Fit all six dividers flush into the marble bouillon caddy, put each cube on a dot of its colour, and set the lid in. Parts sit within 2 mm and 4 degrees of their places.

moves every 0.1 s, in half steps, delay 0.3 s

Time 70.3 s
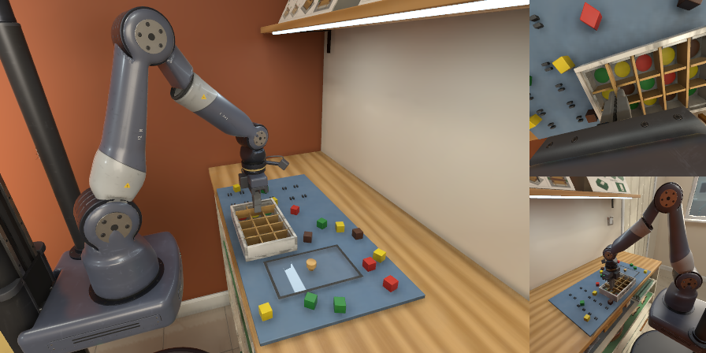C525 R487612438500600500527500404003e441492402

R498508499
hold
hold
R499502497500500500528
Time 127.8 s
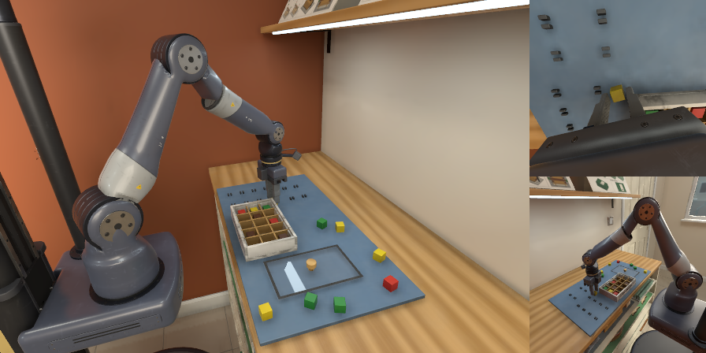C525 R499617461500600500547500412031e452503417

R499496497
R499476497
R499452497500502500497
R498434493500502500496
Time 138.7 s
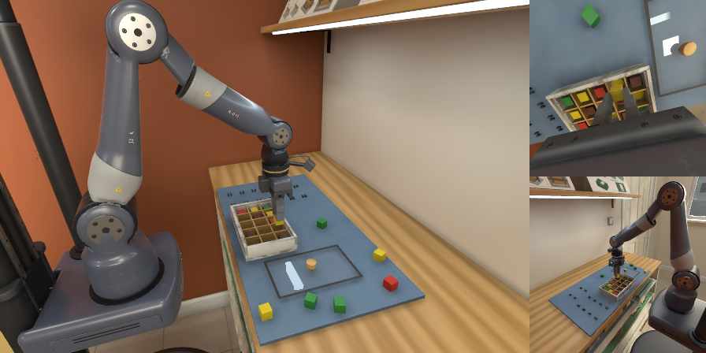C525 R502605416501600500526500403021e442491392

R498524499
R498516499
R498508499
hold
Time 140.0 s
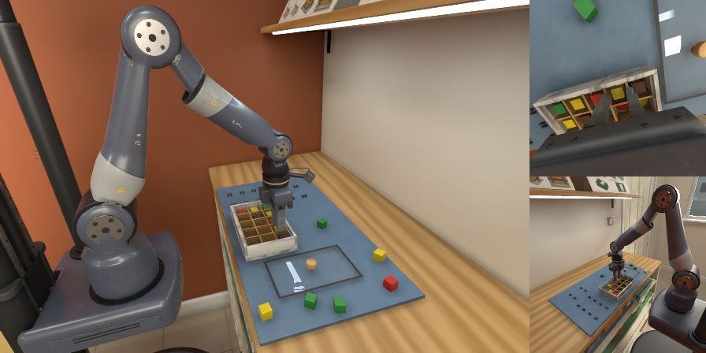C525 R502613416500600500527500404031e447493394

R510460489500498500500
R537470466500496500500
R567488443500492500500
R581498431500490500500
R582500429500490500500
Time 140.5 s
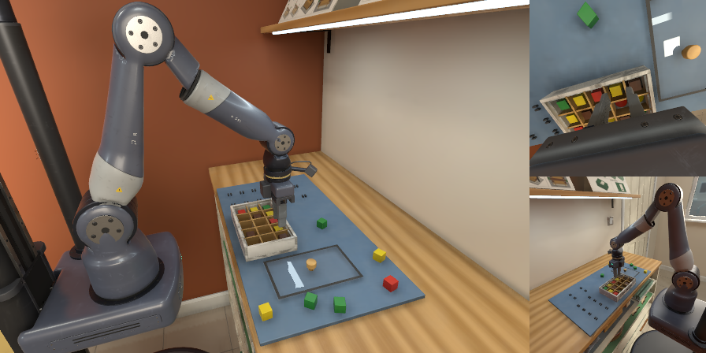C525 R504607414500600500528500404031e445492392

R579500430498490499500
R581500431498490499500
R579500432500490500500
R579500430500490500500
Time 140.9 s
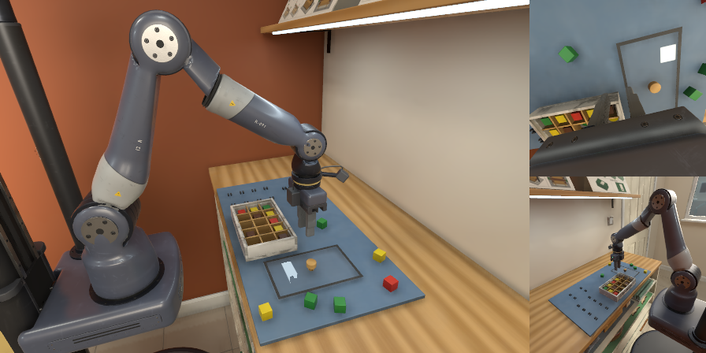C525 R521607400500600501535501406031e454495388

R579498432499490497500
R579500432499490497500
R573502437500492500500
R567504441500492500500
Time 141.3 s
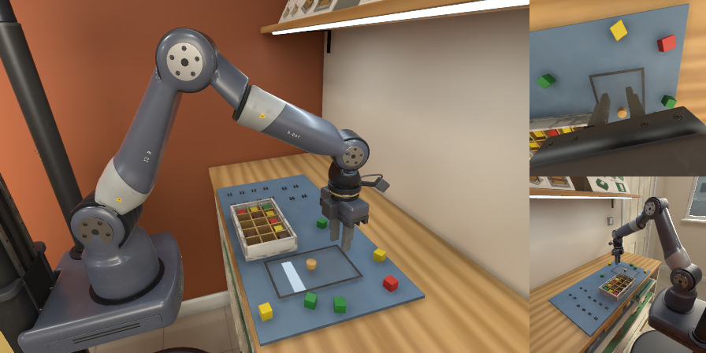C525 R539607385499600500542501409031e466503382

R557510452499492497500
R542514464499494497500
R526518475
R513518488
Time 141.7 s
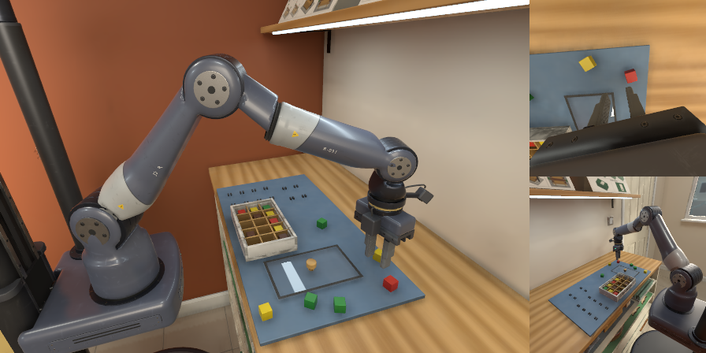C525 R555608372499600501548501412031e477513376

R504510495500500500500
hold
hold
R497498501
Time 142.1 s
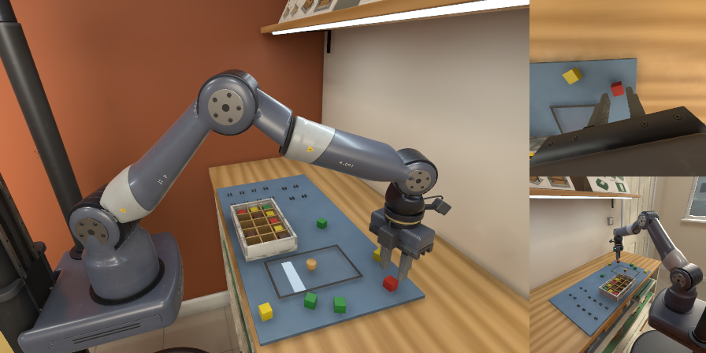C525 R560612367500600500550500413031e483519373

hold
hold
hold
R496498501
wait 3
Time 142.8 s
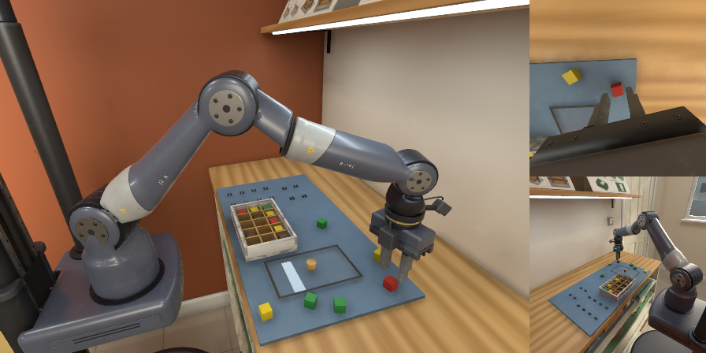C525 R560612367500600500550500413031e483519373

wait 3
R498514499
R496528501500502500500
R496526501
R498514499
hold
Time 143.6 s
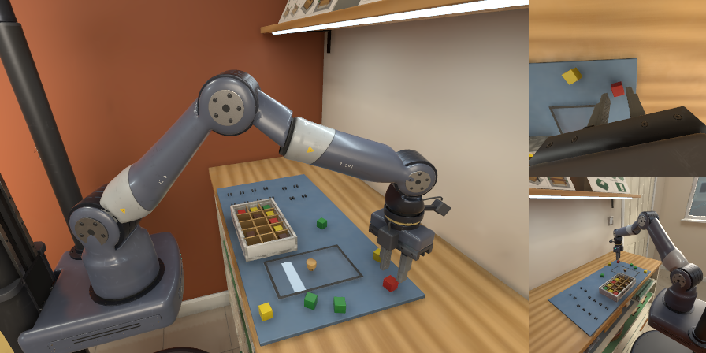C525 R560613367500600500550500413031e483520373

hold
hold
R498498499500500500488
hold
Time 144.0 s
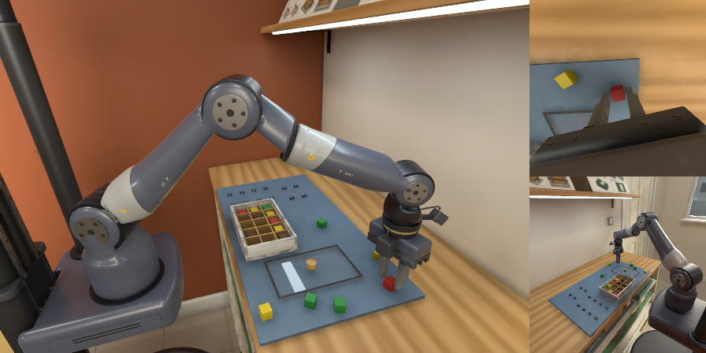C525 R560617367500600500549500413031e484521373

hold
hold
R497486501
R492460504
R478440514501502498500
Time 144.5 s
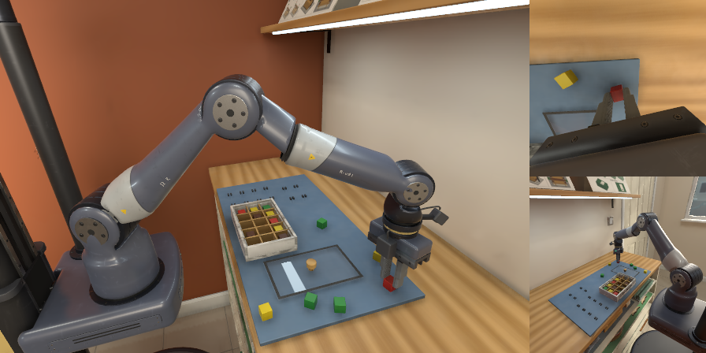C525 R560617367500600500549500413021e484521373

R456436529501506498500
R436448543500506500500
R422468553499508502500
R417486556499508502500
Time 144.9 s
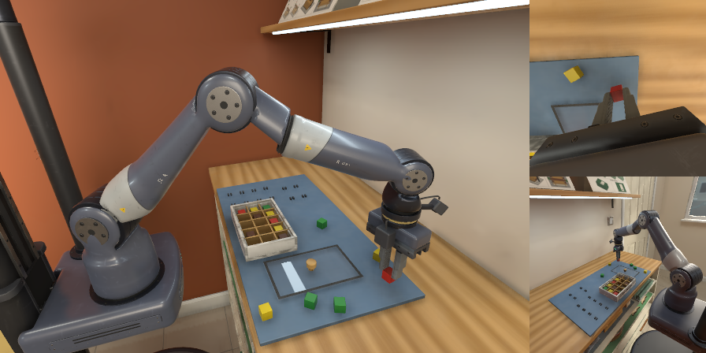C525 R558610369500600500548500413021e481517374

R414494557500508500500
R414498557500508500500
R415500555500508500500
R414500557502508501500
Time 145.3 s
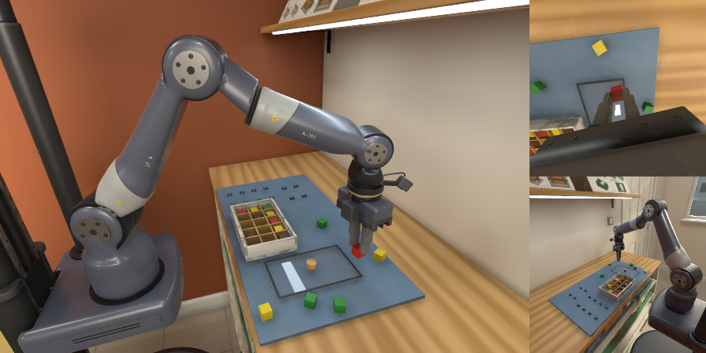C525 R542602379500600500543500410021e468504379

R417498556502508501500
R414498557500508500500
R414498557500510500500
R420500553502508501500
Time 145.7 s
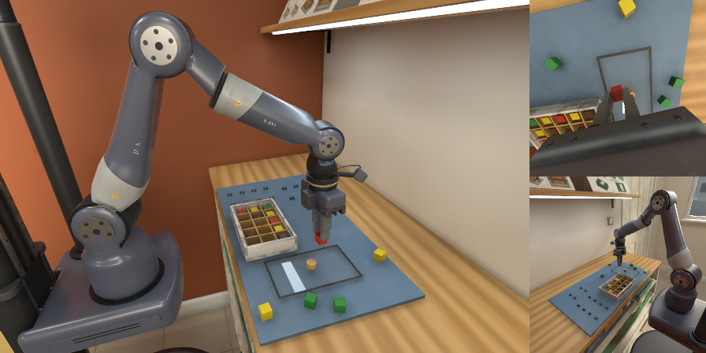C525 R524602392500600500538500407021e454495384

R426500548501506503500
R434502543501506503500
R447504537500506500500
R461508527500504500500
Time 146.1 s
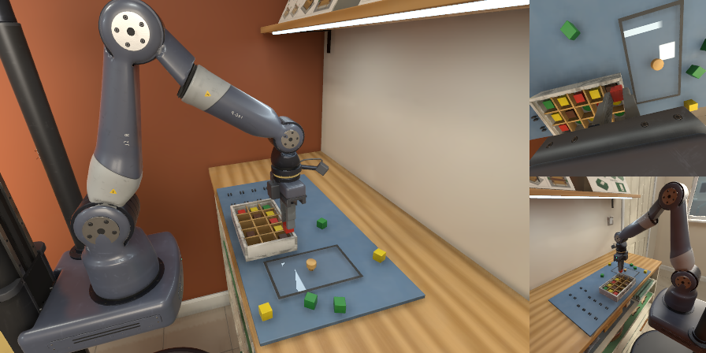C525 R506602404501600500531500405021e442490387

R475510517502502501500
R487508508
hold
hold
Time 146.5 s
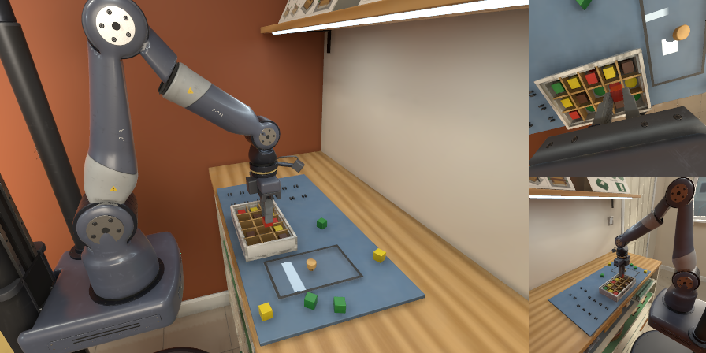C525 R494603412501600499528499404021e435488389

hold
hold
hold
R501500498
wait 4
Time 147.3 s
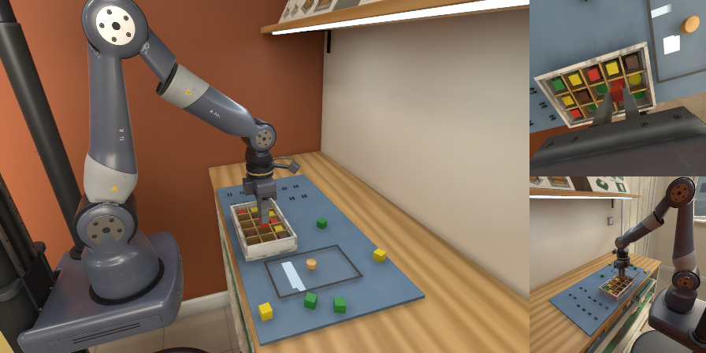C525 R492605413500600500527500404021e435488389

hold
R499516497
R498532499
R500532500
R498526499500502500500
R499516497
R499508497
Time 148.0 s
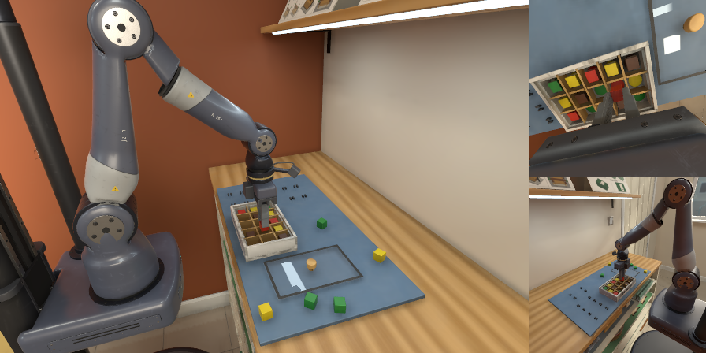C525 R492608413500600500527500404021e438489390

hold
R500500500
R500500500
hold
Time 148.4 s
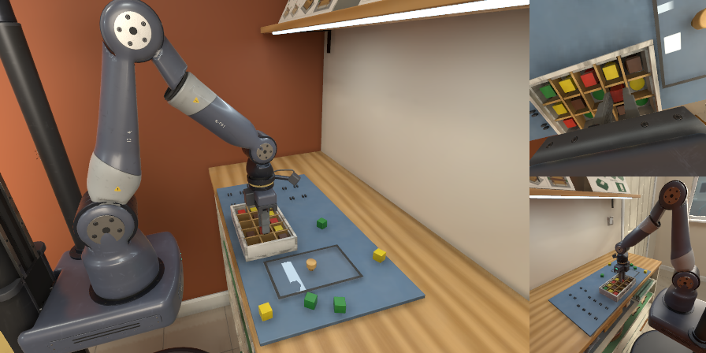C525 R492612413500600500526500404021e440490391

R498500499500500500510
hold
hold
hold
R501496498
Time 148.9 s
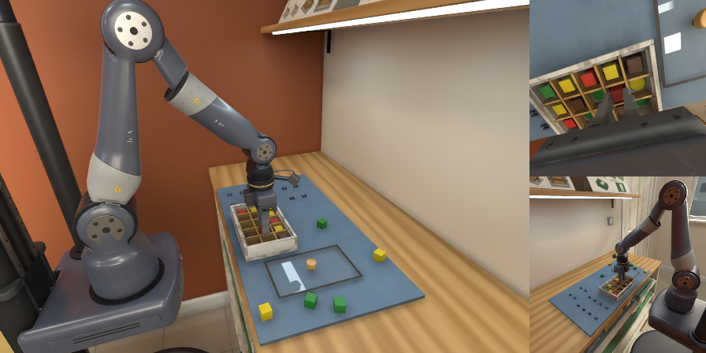C525 R492612413500600500526500404025e441490392

R501478496
R505460487500504500500
R518470455500516500500
R531488422500528500500
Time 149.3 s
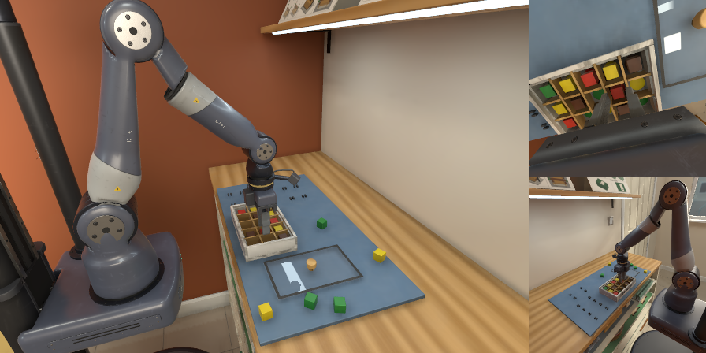C525 R492612413500600500526500404031e440490391

R537500407500534500500
R537500407500534500500
R539500406498534499500
R539500408498534499500
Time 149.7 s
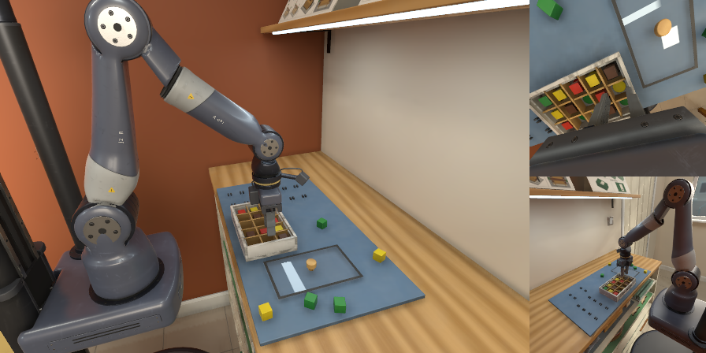C525 R497607402500600501512500401031e438489387

R539500406498536499500
R539500406500534500500
R534502414500530500500
R531506424498528499500
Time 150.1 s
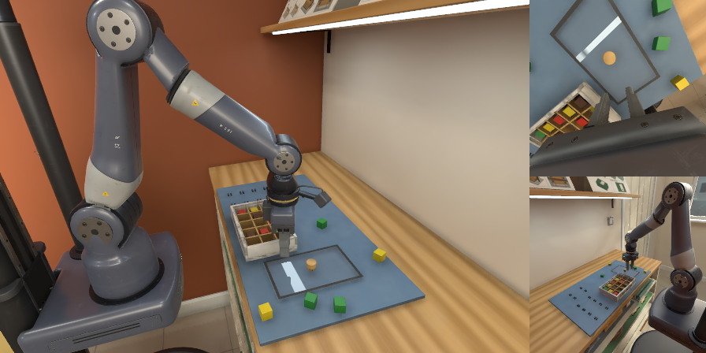C525 R506607381500600500486500401031e443490381

R526510437498524499500
R519514452498518499500
R511518470498512499500
R506518483500506500500
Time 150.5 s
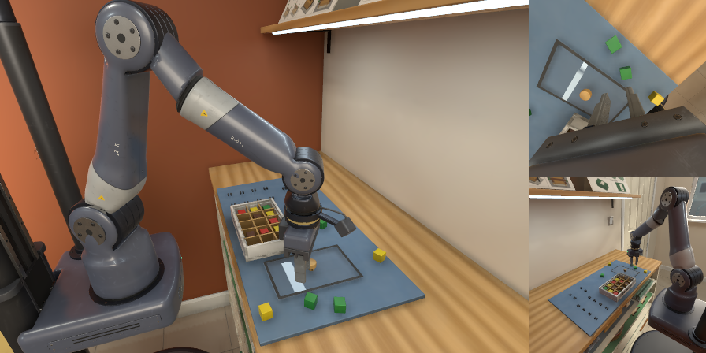C525 R513608363500600500464500407031e450493374

R502510494500502500500
hold
hold
hold
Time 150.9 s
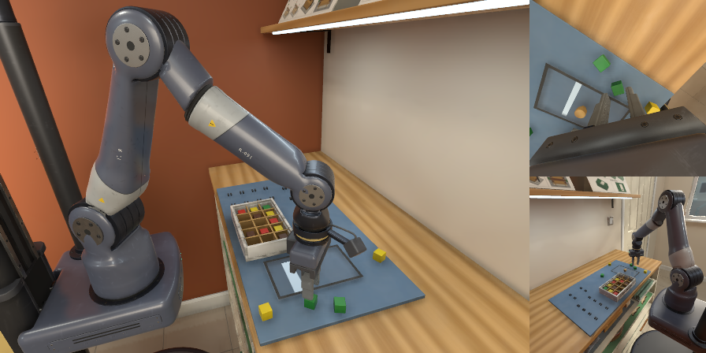C525 R516611357500600500456500410031e454496370

hold
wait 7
R497516501
R497530501
R500526500
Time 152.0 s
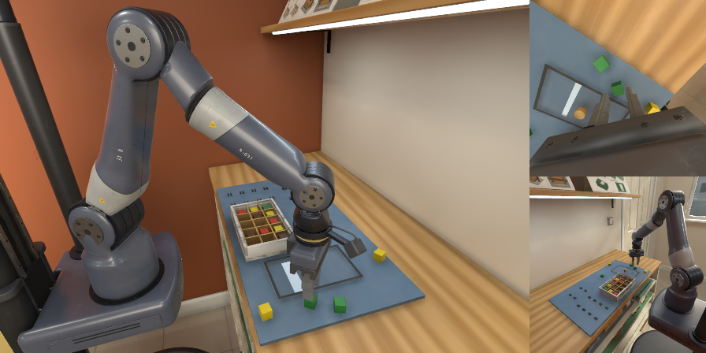C525 R516612358500600500456500410031e455496370

R500514500
R498506499
hold
hold
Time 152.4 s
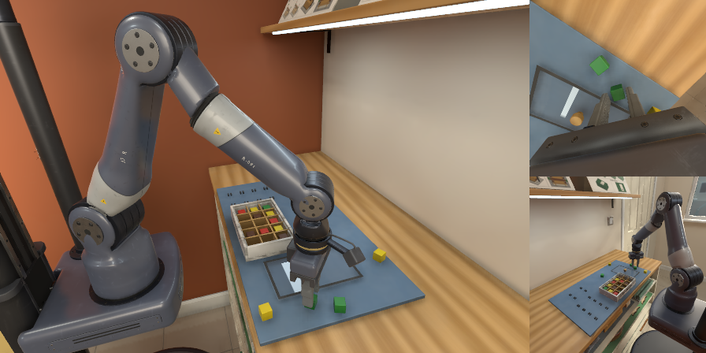C525 R516617358500600500456500410031e457498370

R500498500500500500489
hold
hold
hold
R500496500
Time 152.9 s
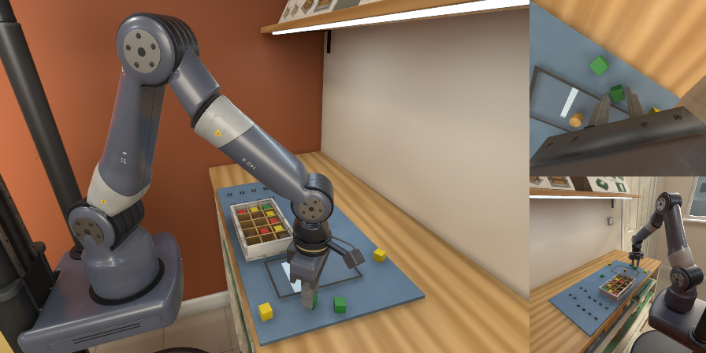C525 R516617358500600500456500410026e458498370

R497474503500502500500
R494452511500506500500
R484440535500514500500
R474442561500522500500
R469458578500528500500
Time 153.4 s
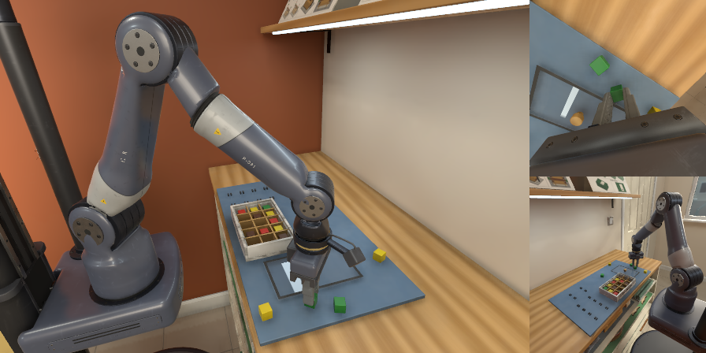C525 R516615358500600500456500410021e456497370

R463480589500532500500
R461494592500534500500
R461498594500536500500
R463498593502536501500
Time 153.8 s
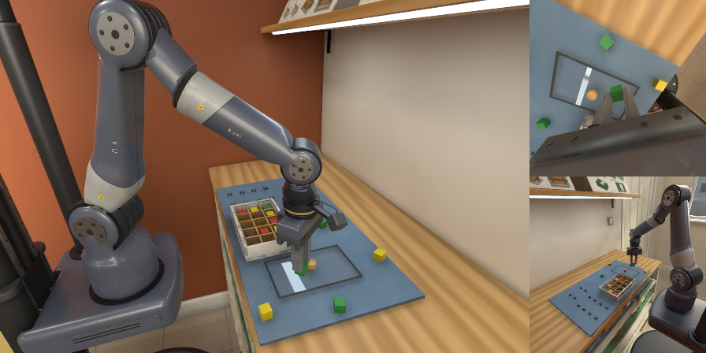C525 R511603370500600500443500418021e446491376

R464500591503534499500
R461500592503534499500
R461500592502534501500
R467500584502532501500
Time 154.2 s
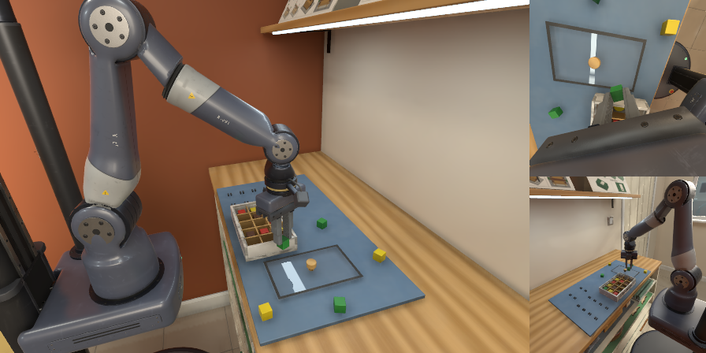C525 R503602390500600499423499436021e439489383

R471502577500530500500
R473504565500526500500
R478506552502520501500
R486508535502514501500
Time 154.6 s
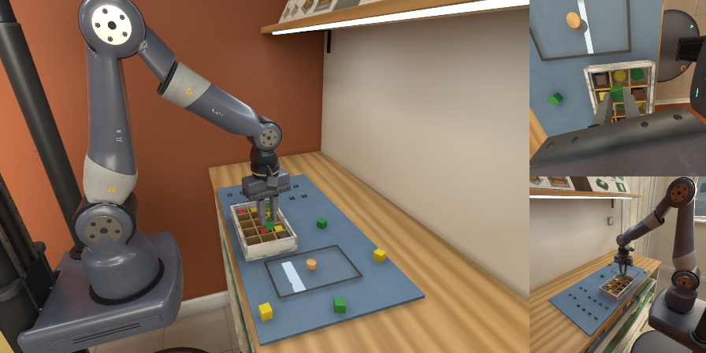C525 R495603410500600499410500457021e435488388

R493508521502508501500
R497506509
hold
hold
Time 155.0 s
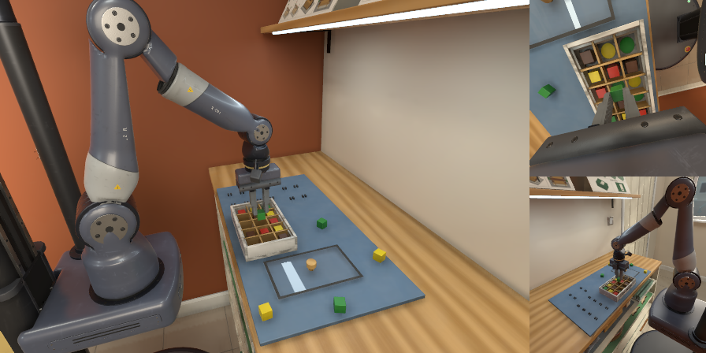C525 R490604422500600499404500472021e435488392

hold
hold
hold
R501498496
hold
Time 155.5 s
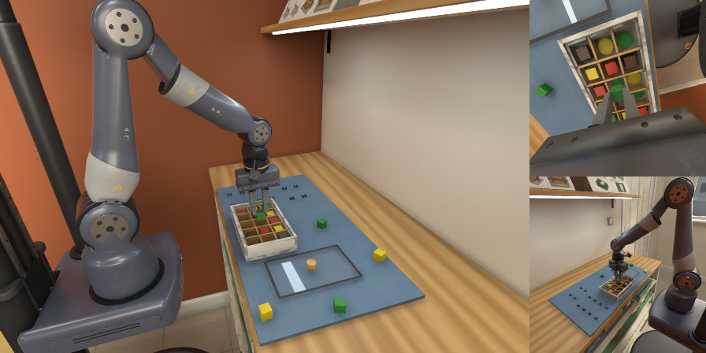C525 R489605423500600500404500473021e435489393

hold
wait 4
R498516499
R498532499
R499534497
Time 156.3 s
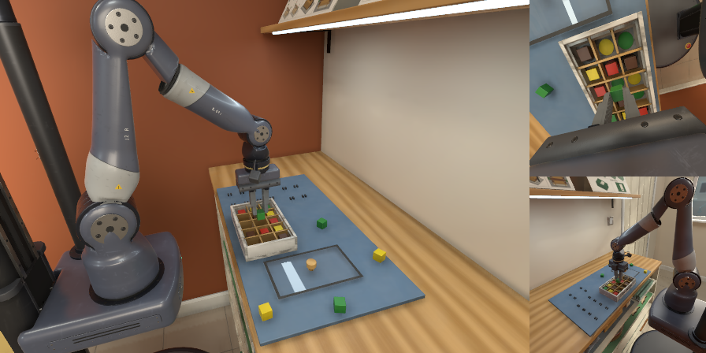C525 R489605423500600500404500473021e435489393

R499526497
R501516498
R500508500
hold
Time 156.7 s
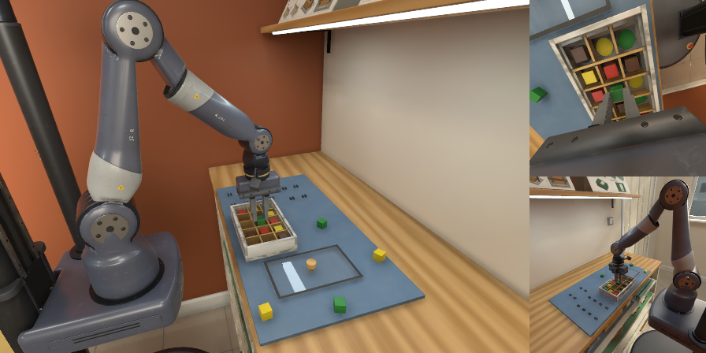C525 R489611423500600500404500473021e439490394

hold
R501500498500502500510
hold
hold
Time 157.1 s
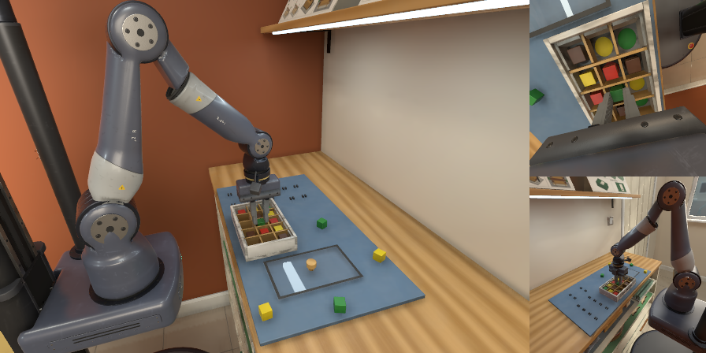C525 R489613423500600500404500473021e440491395

R498500499
R499496497
R501478496
R507462487
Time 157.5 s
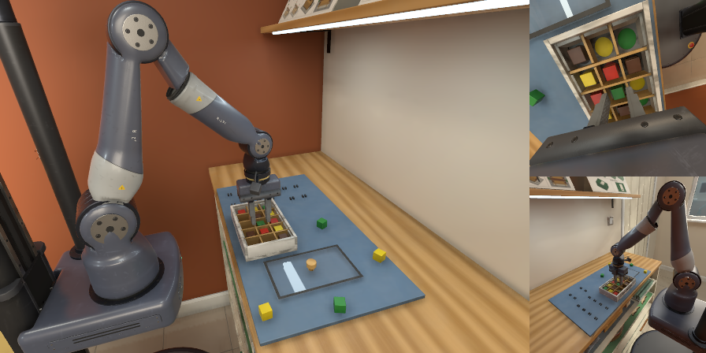C525 R490613423500600500403500474031e440491395

R523468459501506498500
R540486429500512500500
R549498415500514500500
R550500412500514500500
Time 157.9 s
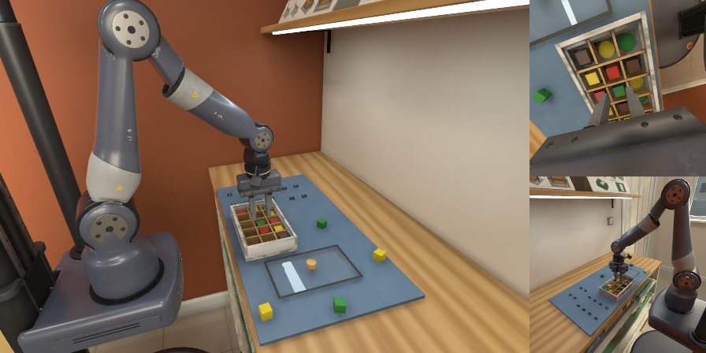C525 R491607421500600500403500475031e438490393

R547500413498512499500
R549500413498512499500
R549500413500514500500
R549500413500514500500
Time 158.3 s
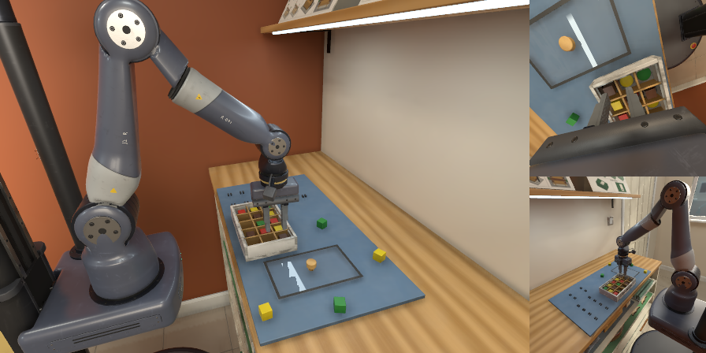C525 R501607403500600500401500485031e441490388

R549498415498514499500
R549498415498514499500
R549500415498514499500
R546502417498512499500
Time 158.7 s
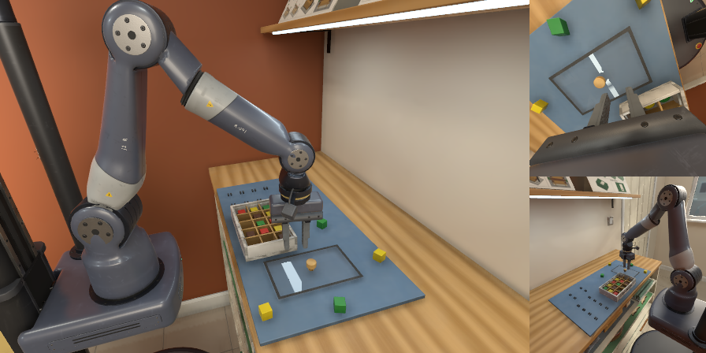C525 R512607384500600501400500495031e448492382

R545502420498512499500
R539504431500510500500
R532510445501508498500
R523516459499506497500
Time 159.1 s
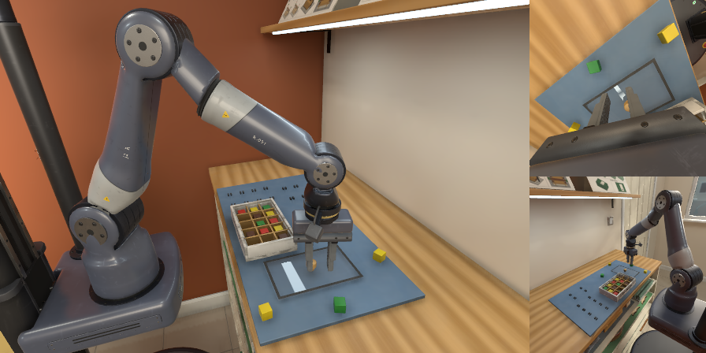C525 R523607366500600500400500505031e455496375

R512518477498504499500
R503518491
R499510497
hold
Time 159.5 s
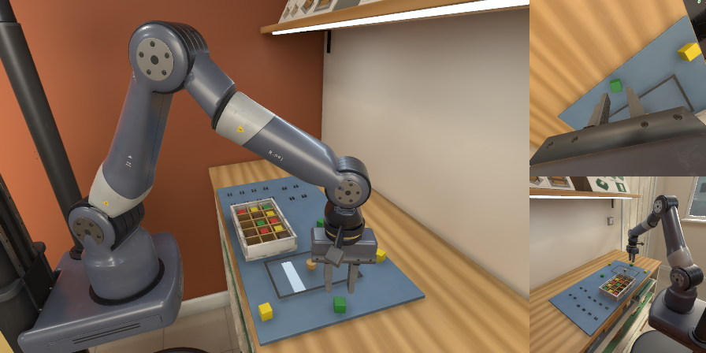C525 R530610355500600500401500510031e462501369

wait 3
R499500502
hold
R497498501
hold
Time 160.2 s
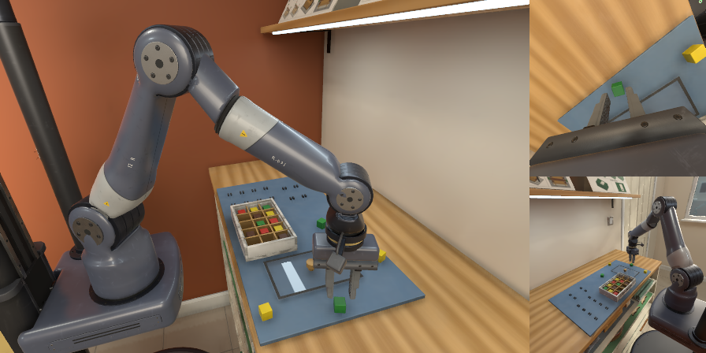C525 R530612354500600500401500511031e464502368

hold
hold
hold
hold
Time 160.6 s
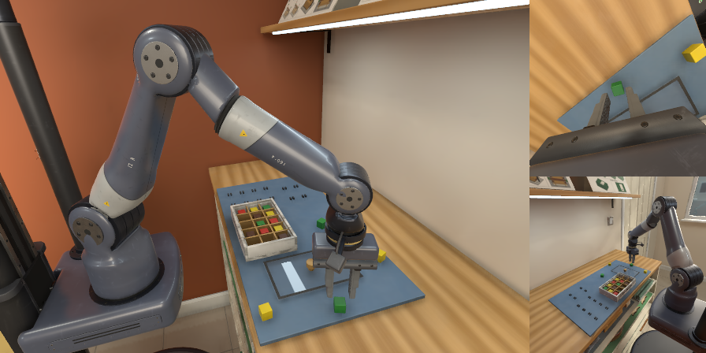C525 R530612354500600500401500511031e464502368

hold
R498516499500504500500
R498530499
R498526499500502500500
R500514500
R498506499
hold
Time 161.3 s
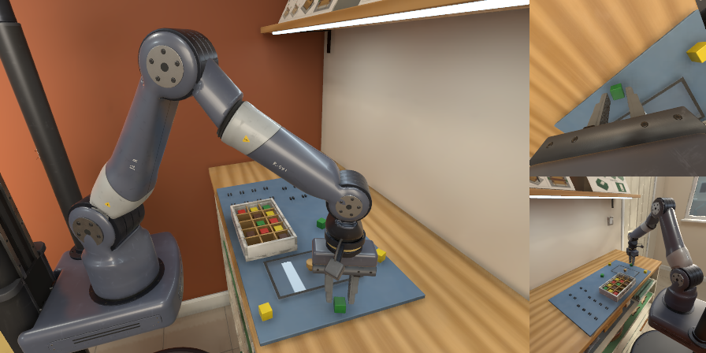C525 R530616354500600500401500513031e465503368

hold
hold
R500500500500502500489
hold
hold
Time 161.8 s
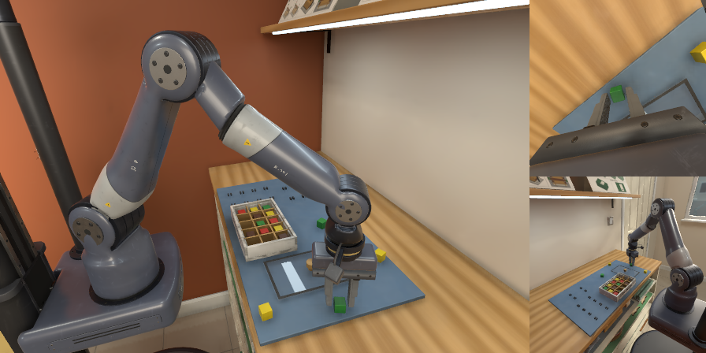C525 R530617354500600500401500513031e466504368

hold
R497484503500498500500
R494458506
R478440520500496500500
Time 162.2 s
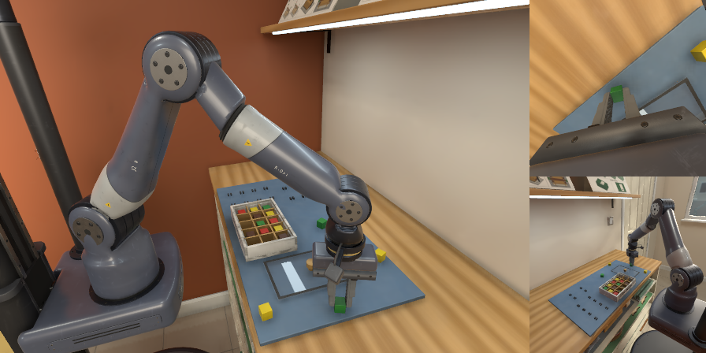C525 R530617354500600500401500514021e466504368

R458436541501490498500
R441448560500484500500
R431470571500482500500
R427490576502482501500
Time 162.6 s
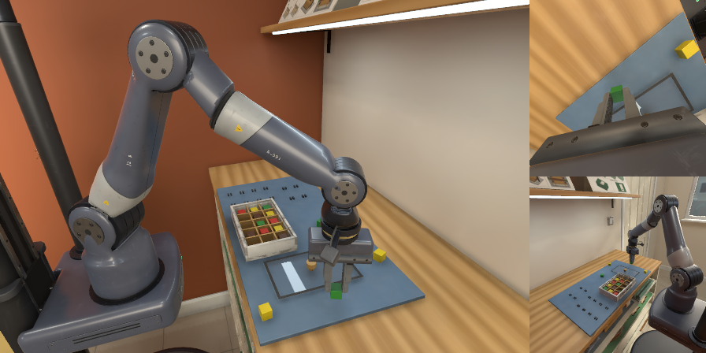C525 R527608358500600500401500511021e461500369

R424498577502480501500
R427500576500480500500
R426500578499482502500
R429500575501482503500
